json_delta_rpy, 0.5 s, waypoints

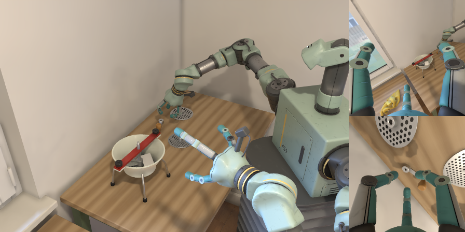R 366 -657 84, 25 -35 -90, 35 90 -26, 44, tips 0 -30 146, 26 15 147, -26 15 146. L 429 100 477, 43 -90 -7, -88 -44 17, 142, tips 0 82 147, 71 -41 147, -71 -41 147. Base. Camera 627 788 1050, -16 -81 -56, -98 21 -1

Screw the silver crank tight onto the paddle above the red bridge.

{"right": {"position": {"x": 26.2, "y": -28.9, "z": -41.7}, "rotation": {"roll": 20.3, "pitch": 14.0, "yaw": 3.4}, "thumb": {"thumb_x": 0.0, "thumb_y": -0.1, "thumb_z": 0.0}, "index": {"index_x": -0.2, "index_y": -0.2, "index_z": 0.1}, "middle": {"middle_x": 0.7, "middle_y": -0.1, "middle_z": 0.1}}, "left": {"position": {"x": 1.3, "y": -0.9, "z": -0.4}, "rotation": {"roll": -0.1, "pitch": 0.1, "yaw": 0.0}}}
